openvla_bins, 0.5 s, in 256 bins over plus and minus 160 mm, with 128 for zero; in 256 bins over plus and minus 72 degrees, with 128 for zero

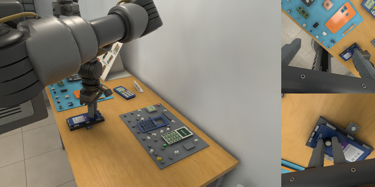R -207 85 822, -7 86 51, -27 48 -84, 17. L -323 -278 856, -6 86 51, 89 27 -36, 110. Base. Camera 1384, 5 -86 -51

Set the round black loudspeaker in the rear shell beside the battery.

128 128 128 128 128 128 74 128 128 128 128 128 128 255 128 128 128
